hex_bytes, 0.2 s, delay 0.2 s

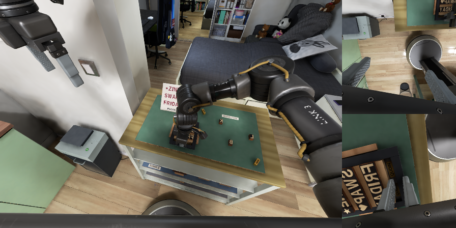R 56 601 317, -1 100 0, -27 -1 -96, 17. L -266 188 286, 0 100 0, 85 0 -53, 110. Camera 637, 0 77 64, 100 0 0

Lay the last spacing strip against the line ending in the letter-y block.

8088197B1800800800D84801800800800800800000
